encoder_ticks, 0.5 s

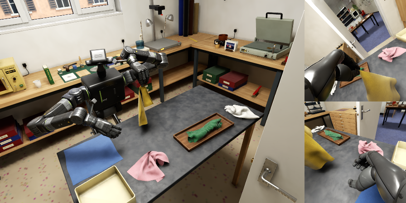R joints 93 61 -66 109 101 -57 44, 506 -141 129, -18 61 -77, 96 28 -1, 41, tips 14 19 124, 21 75 126, 4 75 126, -13 76 122, -27 77 109. L joints 132 31 -70 108 72 -102 71, 480 87 327, 34 0 -94, -94 0 -34, 0, tips 15 -43 124, 21 -54 127, 5 -42 123, -13 -47 122, -28 -48 109. Torso joints 179. Base. Camera 1318 -406 823, -70 46 -54, 59 80 -8
3109,2736,1294,3285,3193,1400,2554,41,14,19,124,21,75,126,4,75,126,-13,76,122,-27,77,109,3547,2406,1254,3278,2864,884,2857,0,15,-43,124,21,-54,127,5,-42,123,-13,-47,122,-28,-48,109,179,0,0,2048

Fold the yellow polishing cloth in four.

3026,2600,1338,3109,3373,1412,2361,41,15,19,124,21,75,126,4,75,126,-13,76,122,-27,77,109,3547,2407,1254,3280,2864,884,2858,0,20,-77,105,19,-31,116,5,-36,120,-12,-46,122,-27,-48,109,179,0,0,2048
